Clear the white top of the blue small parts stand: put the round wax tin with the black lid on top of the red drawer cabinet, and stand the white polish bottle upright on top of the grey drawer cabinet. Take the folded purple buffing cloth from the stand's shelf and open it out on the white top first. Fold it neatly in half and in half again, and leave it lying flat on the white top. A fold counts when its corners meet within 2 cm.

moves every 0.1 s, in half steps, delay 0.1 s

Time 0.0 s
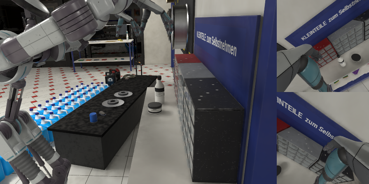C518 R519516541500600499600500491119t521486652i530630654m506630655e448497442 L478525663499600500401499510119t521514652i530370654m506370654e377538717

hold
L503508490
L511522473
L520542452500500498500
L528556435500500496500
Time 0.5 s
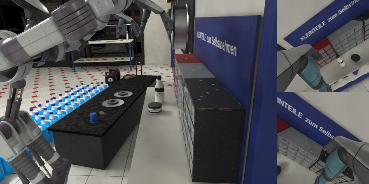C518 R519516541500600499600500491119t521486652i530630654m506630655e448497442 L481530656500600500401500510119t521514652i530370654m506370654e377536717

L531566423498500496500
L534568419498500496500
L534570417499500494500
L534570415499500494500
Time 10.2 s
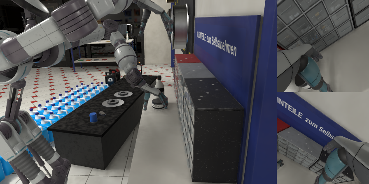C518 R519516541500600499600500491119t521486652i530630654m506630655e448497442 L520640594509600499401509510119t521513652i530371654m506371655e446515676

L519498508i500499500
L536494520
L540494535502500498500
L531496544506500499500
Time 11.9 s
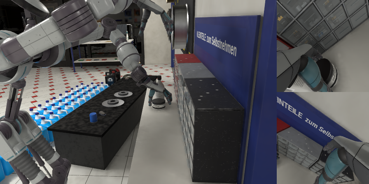C518 R519516541500600499600500491119t521486652i530630654m506630655e448497442 L529640612510599509401509511111t522506653i530375654m506374654e443512678

Lt500494500i500506500m500505500
Lt499500500i500505500m500505500
Li500506500m500505500
Li500506500m500505500
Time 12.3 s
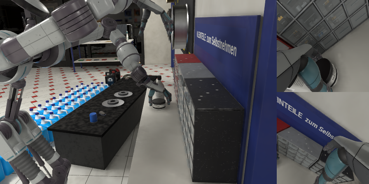C518 R519516541500600499600500491119t521486652i530630654m506630655e448497442 L529640612510599509401509511101t521504653i530384654m506381654e443512678

Li500506500m500505500
Li500506500m500505500
Li500506500m500505500
Li500506500m500505500
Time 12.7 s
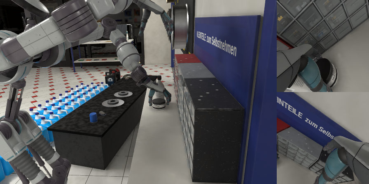C518 R519516541500600499600500491119t521486652i530630654m506630655e448497442 L529640612510599509401509511095t521504653i529391654m506387654e443512678

Li500506500m500505500
Li500506500m500505500
Li500506500m500505500
Li501500500m500505500
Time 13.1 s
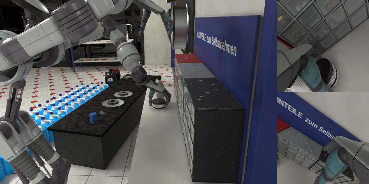C518 R519517541500600499600500491119t521486652i530630654m506630655e448497442 L529640612510599509401509511090t521505653i529397654m506393654e443512678

Li500499500m499505500
Lm499505500
Lm500505500
Lm500505500
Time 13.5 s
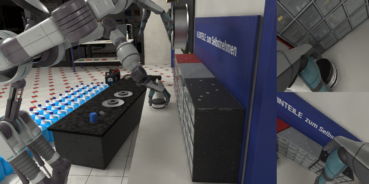C518 R519516541500600499600500491119t521486652i530630654m506630655e448497442 L529640612510599509401509511088t521505653i529395654m506399654e443512678

Lt500498500i500501500m501500500
Lt501487502i500508500m500502500
Lt501474502i500515499m500506499
Lt501467501i500520498m500510498
Lm500511498
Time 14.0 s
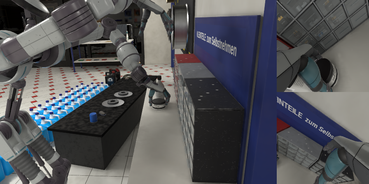C518 R519516541500600499600500491119t521486652i530630654m506630655e448497442 L529640612510599509401509511082t521500654i530397654m506398654e443512678

Li500521498m500512498
Lt501470500
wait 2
R492514497506502499500 L498476496
R482528496513506495500 L499452490
R475542493517508494500 L500422484e487440494
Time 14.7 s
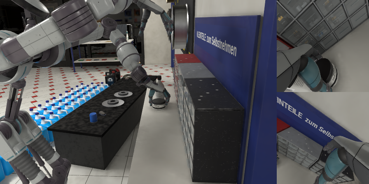C518 R518519541501600503599500489119t521486652i530630654m506630655e448500439 L529636611510599509401509511081t521500654i531397655m505399654e442509679

R471542492517508492500 L496408481
R471546490519508494500 L498394486
R473548493519510494500 L495394491502500502500
R474548495519510494500 L500388498
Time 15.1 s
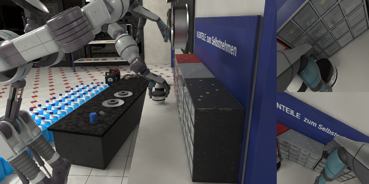C518 R512528540507599516598496483119t521486652i530630654m506630655e445509431 L528616609510599509401509511081t521500654i531397655m505399654e437496678

R474548497519510492500 L500384500
R472552499521510492500e482542462 L500380502
R470556500523510493500 L498378502
R469562504523510493500 L500378504
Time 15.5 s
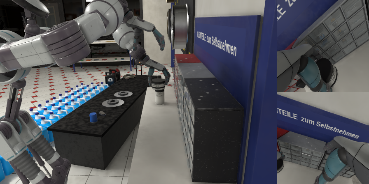C518 R508537540513595527597494476119t521486652i530630654m506630655e442518423 L528597609510599509401509511081t521500654i531397655m505399654e429481679

R470566513525512491500 L503378506500498500500e453428490
R473574521527514491500 L514386520500494500500
R476580529529514489500 L528394536500492500500
R481584542529514489500e504580502 L543414558502486502500
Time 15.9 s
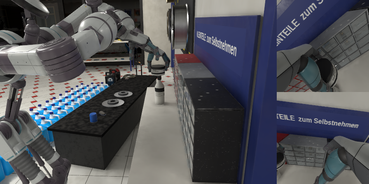C518 R502552544523587544593493465119t521486652i530630654m506630655e440532419 L531571612510599509401509508081t521500654i531397655m505399654e420469678

R485586555529514489500e512582518 L556432575502482502500
R490584565529514489500e518588534 L564450586500480500500
R494586570527514489500e521598545 L570460591500480500500
R497582574527512489500e520598555 L570464591500478500500
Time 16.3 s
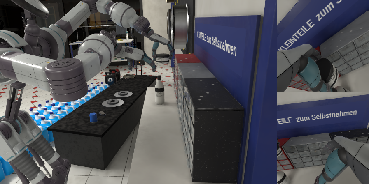C518 R500568557534574558589494454119t521486652i530630654m506630654e443549425 L543560628508599510400508495081t521500654i531397655m505399654e419467677

R501582577525512489500e521596563 L568464589502478500500
R507576579523510491500e520590571 L570466587502480498500
R512572582519510492500e519582577 L572470587502482498500
R520566585517508494500e517572581 L576480588500486498500
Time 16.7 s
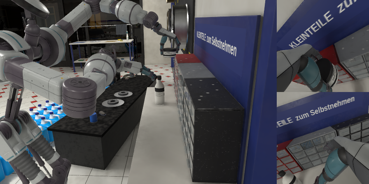C518 R501581571542563566585497448119t521486652i530630654m506630655e447568439 L555554644506599512402508483081t521500654i531397655m505399654e424470674

R526562588513506493500e516562583 L581484584500490498500
R532558586511506495500e516552584 L585494583502494498500
R536554587508504497500e516544586 L587498579t502470500i498521497m502511498
R540548587506504497500e516536588 L586504575
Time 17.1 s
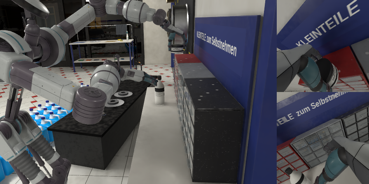C518 R507593589547555569583499444119t521486652i530630654m506630654e450578456 L572552661505599512403507476081t521500654i531397655m505399654e434477671

R540548587506502497500e512534588 L579514568
R538546583506502497500e508530584 L557530549
R535542575504502498500e505526577 L533540528
R525532559504502498500e502520565 L513544510
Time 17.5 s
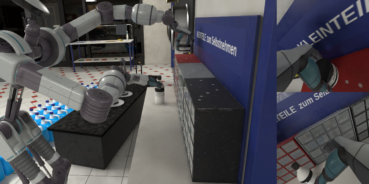C518 R515603606549552570582500443119t521486652i530630654m506630655e452584473 L586556673505599512403507476081t522500654i530397655m506399654e444488667

R517520542e501512546 L504536502
R510510519502502498500e501506524 L498522500
hold
hold
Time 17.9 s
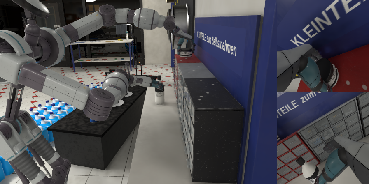C518 R518607614551550570581500442119t521486652i530630654m506630655e453586479 L587563674506599513403508476081t522500654i530397655m506399654e445490667

R500498498
hold
hold
hold
L500502498
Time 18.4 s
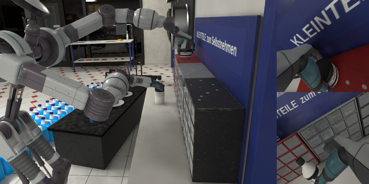C518 R518607614551550570581500442119t521486652i530630654m506630654e453586479 L587563674506599513403509476081t522500654i530397655m506399654e445490667

L500508498
L500510500
L500510500
L500510500
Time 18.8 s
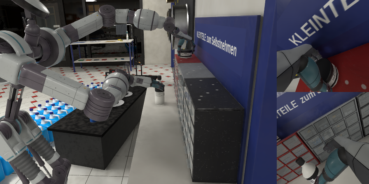C518 R518607614551550570581500442119t521486652i530630654m506630655e453586479 L587565674506599513403509476081t522500654i530397655m506399654e445491667

L498512500
L500498500
L500496500
hold
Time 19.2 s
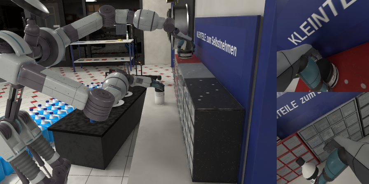C518 R518607614551550570581500442119t521486652i530630654m506630655e453586479 L587565674506599513403509476081t522500654i530397654m506399654e445491667

hold
L498498500
hold
Lt501472500i498520498m501510498
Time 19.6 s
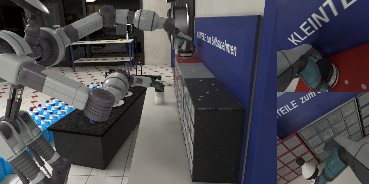C518 R518607614551550570581500442119t521486652i530630654m506630654e453586479 L587565674506599513403509476081t522500654i530397654m506399654e445491667

R507506509t500503501i500497501m500496500 L500500500t500487501i499510499m500505499
R517516524t500507501i500493501m500493500 Lt500500501i501500500m500500501
R526526537t500510501i500490501m500490500e501506540 Lt500501500i500499500m500499500
R531530544t500506500i500490500m500490500e502504547 Li500499500
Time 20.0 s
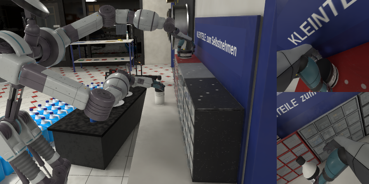C518 R521609618550550570581500442109t522493653i530622655m506624654e453587483 L587565674506599513403509476086t522503654i531396655m505398655e445491667

R533530544t500505500i500496500m500495500e502504549 Lt500499500i499499500m500499499
R533532546t500501500i500501500m500499500e500506552 Lt500500501i500499500m500498500
R533530544t500510501i500496500m500498500e498504552 Lt500504500i500494500m501494500
R533530544t500502500i500499500m500498500e496504554 Lt500508499i500486500m501487500
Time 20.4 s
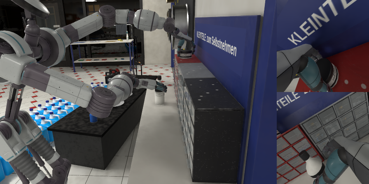C518 R528616627550550570581500442099t522498653i530618655m506618654e453588494 L587565674506599513403509476090t522505654i530393655m506395655e445491667

R531528542t500505500i500498500e496504552 L498488500t500512497i499483500m500482500
R528528538t500497500e496504548 L498468500t500508498m500484500
R519518526t500498500 L492440501t500503499
R507508511 L486420500i500499500
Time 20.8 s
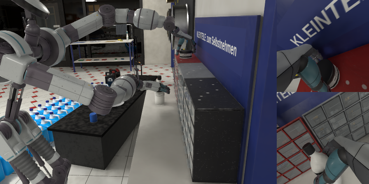C518 R534621635550550570581500442096t521500654i530616655m506617654e452589503 L586560674506599513403509476118t522515651i530376655m506377655e444489667

L463420504t500498501
L435436508t500498501
L410458515t500497501
R500500504 L397474518t500497501
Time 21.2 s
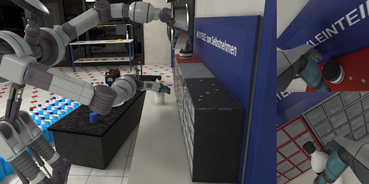C518 R534621634551550570581500442096t521499653i530616655m506617654e452589503 L573545676506599513403509476116t522512652i530376655m506376655e432480675

L395484518t500497501
R500500502 L397486516t500497501
L414488512
L435492508
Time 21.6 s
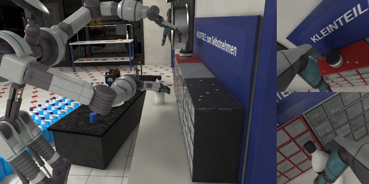C518 R534621635551550570581500442096t521499653i530616655m506617654e452589504 L554542679507599513403510477113t522509653i530376655m506376655e413477688

L461498505
R502500498
L500502502
L502502500
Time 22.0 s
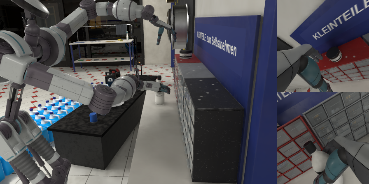C518 R534621635551550570581500442096t521499653i530616655m506617654e452589503 L550542679506599513403509476112t522509653i530376655m506376655e409477691

R500500500
Rt500501500i500499500m500498500 L498498500
Rt500504500i500496500m500495500
Rm500495500
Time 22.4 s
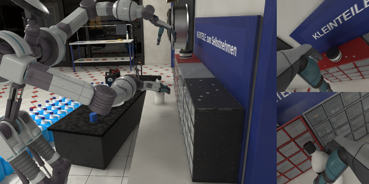C518 R534621635551550570581500442094t522501654i530615655m506615654e452589503 L550542679506599513403509476112t522509653i530376655m506376655e409477690

Rt500504500i500496500m500495500
Rt500504500i500496500m500495500
Ri500496500m500495500
Rt500503500i500496500m500495500
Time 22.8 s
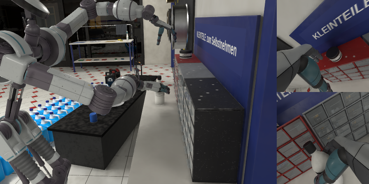C518 R534621635551550570581500442083t522506654i530610655m506608654e452589503 L550542679506599513403509476112t522509653i530376655m506376655e409477690

Rt500504500i500496500m500495500
Ri500496500m500495500
Rt500499500i500496500m500495500
Ri500496500m500495500
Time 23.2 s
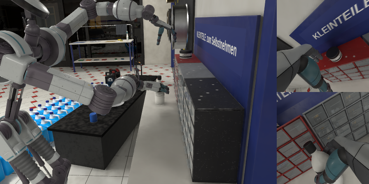C518 R534621635551550570581500442075t522508653i530605655m506602655e452589504 L550542679506599513403509476112t522509653i530376655m506376655e409477690

Ri500496500m500495500
Ri500496500m500495500
Ri500495500m500495500
Ri500495500m500495500
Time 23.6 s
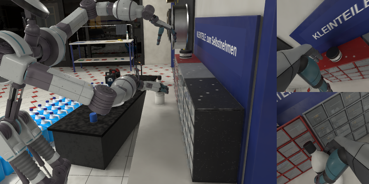C518 R534621635551550570581500442071t522506654i530600655m506596655e452589503 L550542679506599513403509476112t522509653i530376655m506376655e409477690

Ri500495500m500495500
Ri500495500m500495500
Ri500495500m500495500
Ri500494500m500495500
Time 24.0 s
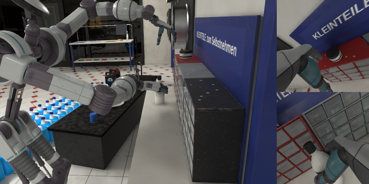C518 R534621635551550570581500442066t522506654i529594655m506590655e452589503 L550542679506599513403509476112t522509653i530376655m506376655e409477690

Ri500494500m499500500
Ri500494500m500501500
Ri500494500
Ri500494500
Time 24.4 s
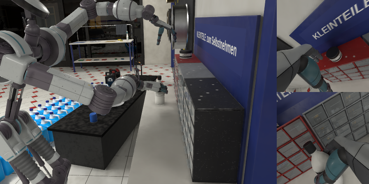C518 R534621635551550570581500442062t522506654i529587655m506591655e452589503 L550542679506599513403509476112t522509653i530376655m506376655e409477690

Ri500497500
Rt500513500i500492498m500495499
Rt501524499i500486496m500492498
Rt501532497i500481494m500490497
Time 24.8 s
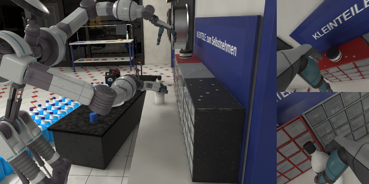C518 R534621635551550570581500442057t522509654i530584655m506589655e452589504 L550542679506599513403509476112t522509653i530376655m506376655e409477690

Rm500490497
Rt502531496i500478494m500487497 L500500500
hold
Ri499478493
hold
